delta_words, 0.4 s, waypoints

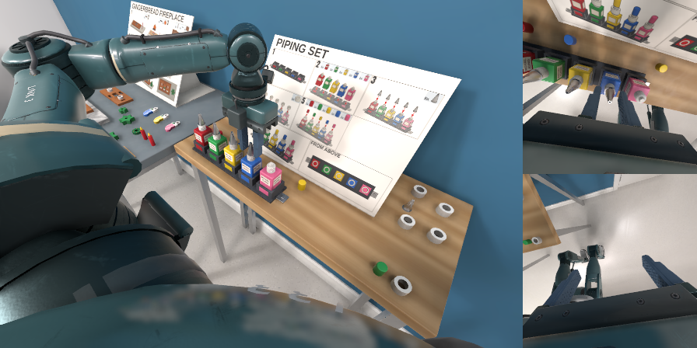R 415 191 -106, 0 100 0, 75 0 -67, 110. L -24 329 405, 0 100 0, 77 0 -64, 31. Base. Camera 433, 0 72 70, 100 0 0

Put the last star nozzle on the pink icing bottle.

R right 0 L right 11 up 38 near 4 tipaway 2 ccw 5 tipright 1 B500500500
